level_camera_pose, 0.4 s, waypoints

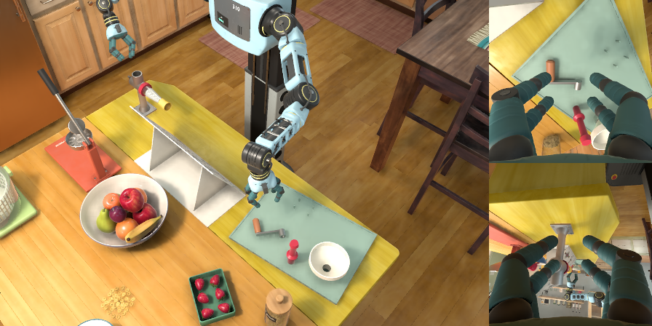R -495 1219 1586, 36 71 -60, 80 9 59, 30, tips 19 -23 131, 19 23 131, -19 23 131, -19 -23 131. L 79 1206 845, 16 99 4, 96 -16 24, 47, tips 19 32 131, 19 -32 131, -19 -31 131, -19 32 131. Base. Camera 1360, 1 77 63, 100 -1 0
R376805647536571440580509559030t500500500i500500500m500500500r500500500 L520801461516599504596484524047t500500500i500500500m500500500r500500500 B500500500

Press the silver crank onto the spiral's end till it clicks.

R376805646537571440580509559030 L520802461516599504596483524047t500501500 B503535444
